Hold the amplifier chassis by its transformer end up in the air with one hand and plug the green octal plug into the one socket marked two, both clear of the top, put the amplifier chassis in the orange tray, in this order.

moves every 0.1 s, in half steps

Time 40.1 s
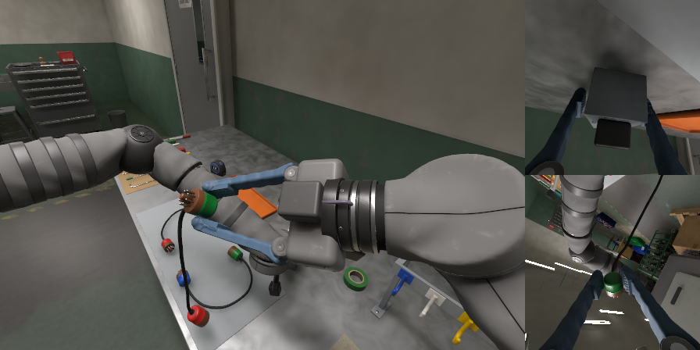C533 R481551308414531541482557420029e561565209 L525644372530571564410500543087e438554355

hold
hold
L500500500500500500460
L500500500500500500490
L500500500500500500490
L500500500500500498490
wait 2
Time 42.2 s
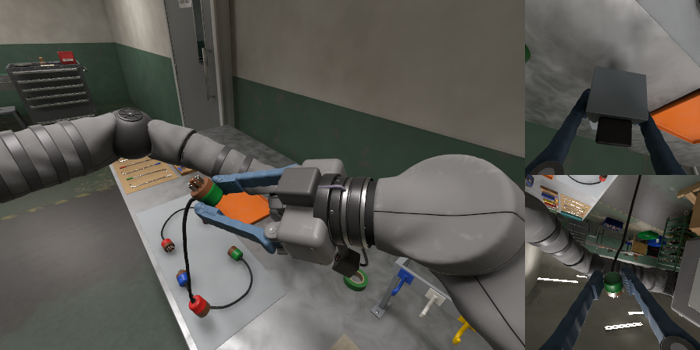C533 R482551313418530548462534414029e562563209 L525631374518591538410500543063e435546358

R504500526470524521500 L497434486456500522500
R504500526470524521500 L495434482454500522500
R504502524470524523500 L492434479454500522500
R506502524470522523500 L492436475453500520500
R506500522474520520500 L492440475457500520500
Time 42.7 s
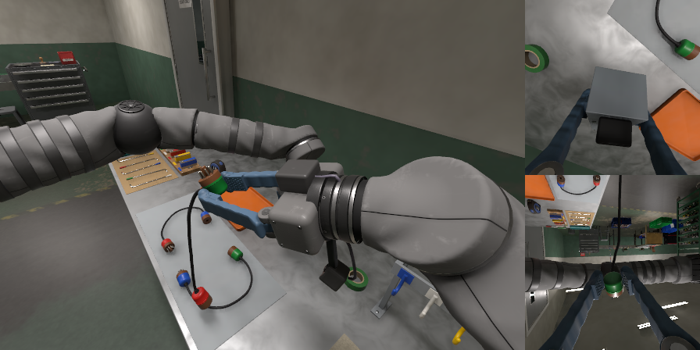C533 R483551318422530555446510417029e562561210 L524620371503600507410499543063e441542353

R504500520477518518500 L492444477461500517500
R503500516483514513500 L494454480471502514500
R501500512487512511500 L497464486479502510500
L497476492
L500486496
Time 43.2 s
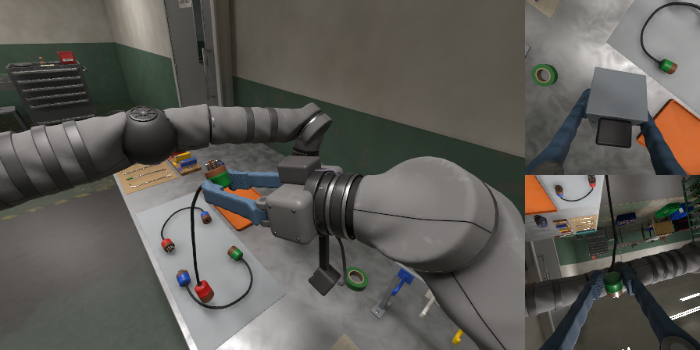C533 R483551321424529558438494422029e562560210 L523612368493599486410500544063e450542344

hold
hold
hold
hold
R500498502496502502500 L500488500500496498500
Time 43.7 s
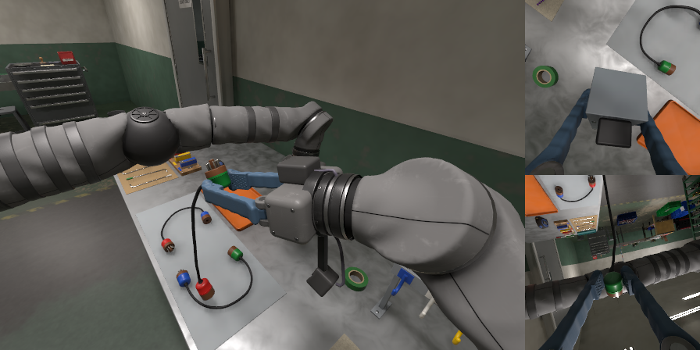C533 R483551321424529559437494422029e562560210 L523611367493599486410500544063e451542343

R502498504493506507500 L498476500498492496500
R503494510487510511500 L496458500493484493500
R503492514483516515500 L494440502489478489500
R504490520478522522500 L492420501485472487500
R504488522474526526500 L490404503483466485500
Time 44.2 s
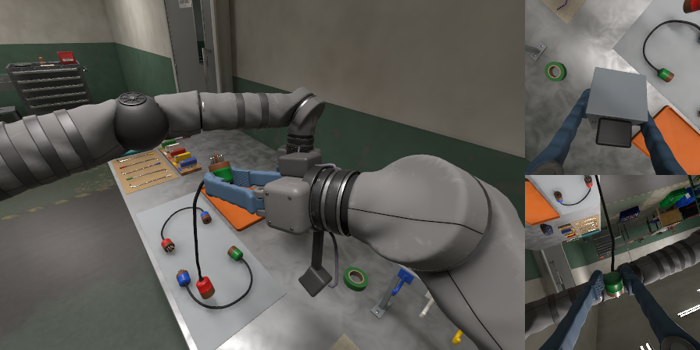C533 R484550324427529562432480429029e562559210 L522602367500598479406507532063e445537349

R504488524470528529500 L488394501479464484500
R504488524470528531500 L488392501477462484500
R504488526471528533500e504468502 L486390501475462484500
R504488526471528533500e504468502 L486390501475462486500
R506486526473530534500 L488388501473462486500
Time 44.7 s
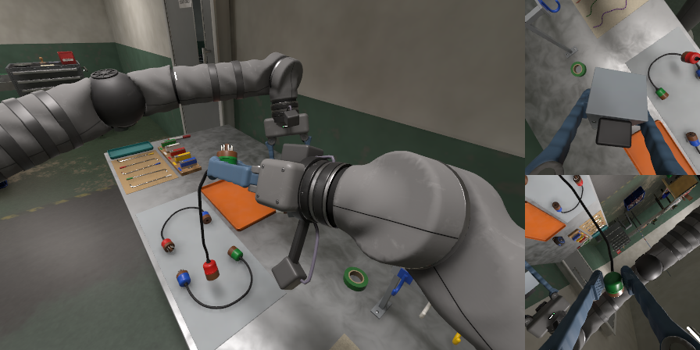C533 R485548329434527570428453449029e563554211 L519582368516593467402520506063e432530359

R506486526473530534500 L488390499471462488500
R506488526473528534500 L488390501471464488500
R506488524475528536500 L486390501469464491500
R504488524475528536500 L486390501469466491500
R504486524475528538500 L486390501467466491500
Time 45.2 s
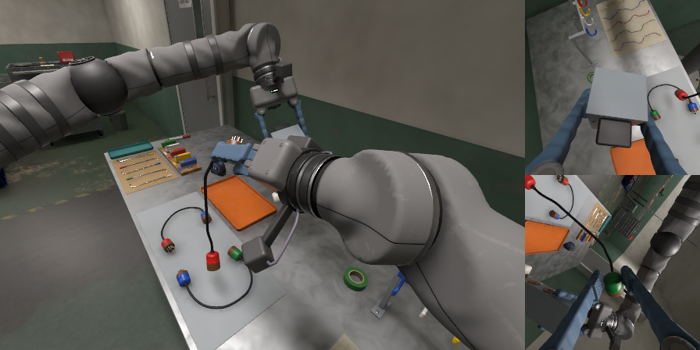C533 R486546333441526577434430473029e563549212 L517562368532583454406524478063e422526364

R504486526477528538500 L486388501467468491500
R506486526477528538500 L486388501465468491500
R506486526479528538500 L486388503463470493500
R506486526479528540500 L488388501463470493500
R506488526479528542500e498502520 L486388501461470495500
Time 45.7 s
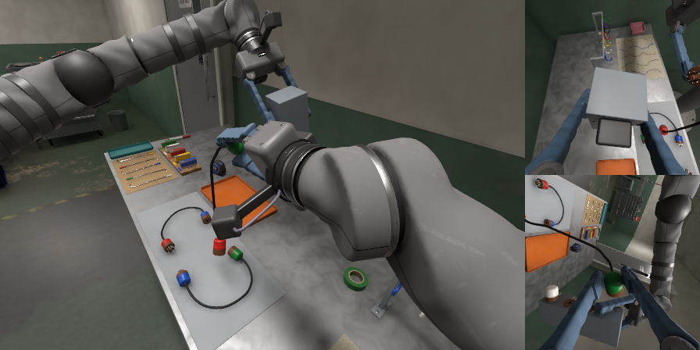C533 R487543338450524583450413495029e563546215 L515541368546569445414520453063e415523366

R506488526481526542500 L486390501461472495500
R508488525483526540500 L486394501463474495500
R512488527485522535500 L488400503465476495500
R521488530486520529500 L490416501470482497500
R527490534490514523500 L492434503476486498500
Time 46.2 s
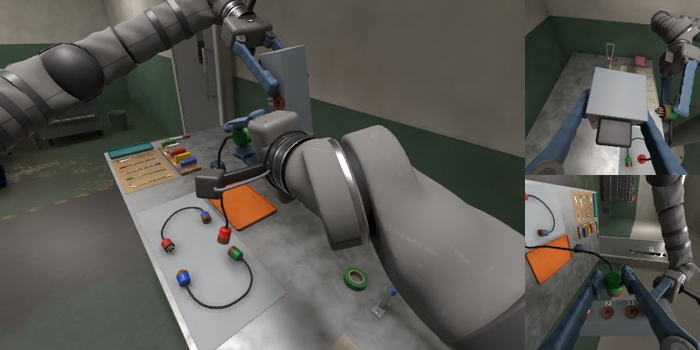C533 R489541344457522588473404511029e563549219 L512523368557555439423509437063e410521368

R533492535495510514500 L494456500484490497500
R535496535 L498474500490494499500
R533496529500502504500e499494506
R526496522
hold
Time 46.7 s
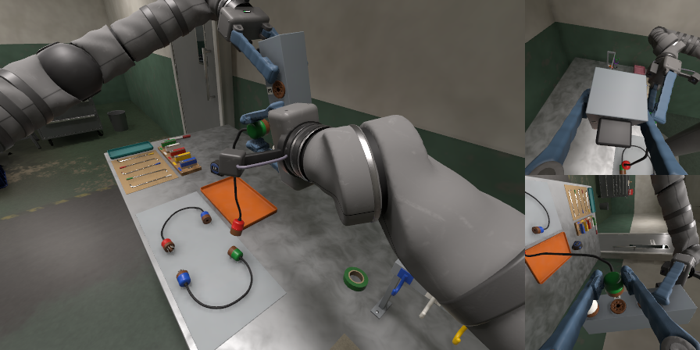C533 R495540350458521588478403513029e562549222 L512519368559551438425506434063e409520368

hold
L498498500
hold
hold
hold
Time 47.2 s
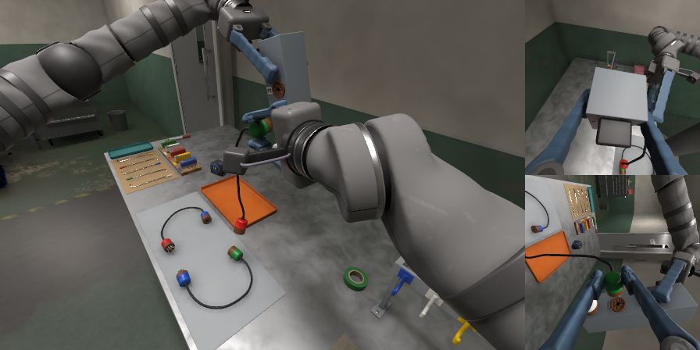C533 R496540350459521588478403513029e562548222 L512519368559551438425506434063e409520368

hold
hold
L500498500498500500500
hold
hold
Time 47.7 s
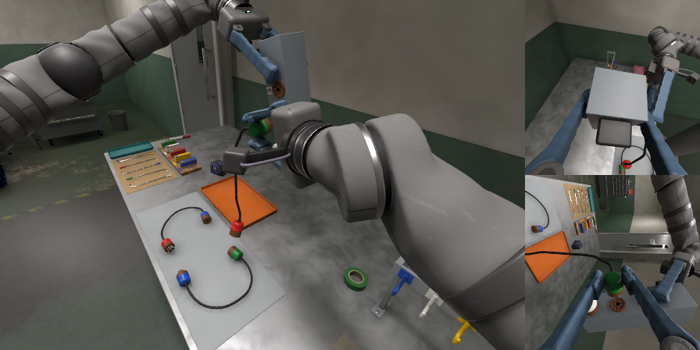C533 R496540350459521588478403513029e562548222 L512519368559551437425505434063e409521368

hold
hold
hold
hold
hold
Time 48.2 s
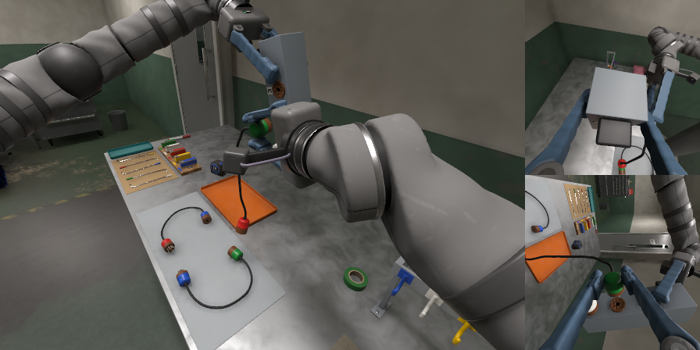C533 R496540350459521588478403513029e562548222 L512519368559551437425505434063e409521368

hold
hold
hold
hold
hold
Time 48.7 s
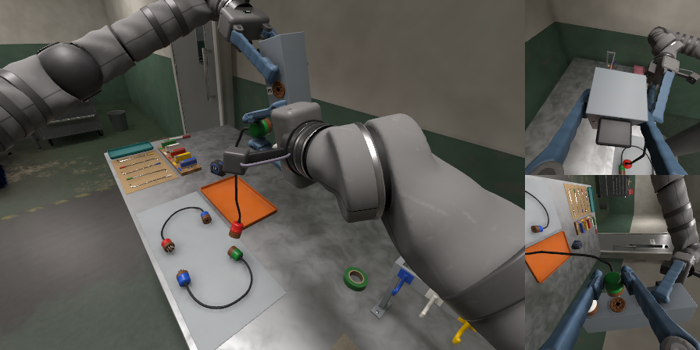C533 R496540350459521588478403513029e562548222 L512519368559551437425505434063e409521368

hold
hold
hold
hold
hold
